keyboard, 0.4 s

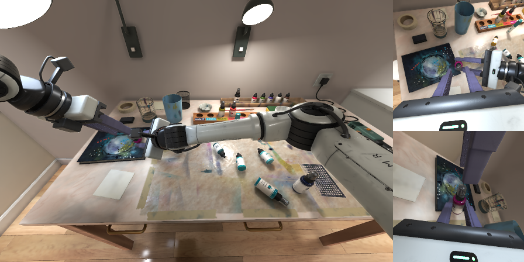R -227 385 372, -68 55 48, 17 -52 84, 32. L -251 287 320, 23 85 48, 97 -18 -15, 40. Base. Head -2 42. Camera 460, 0 67 74, 100 0 0

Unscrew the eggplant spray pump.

R> x7 L> d11 f42 w20
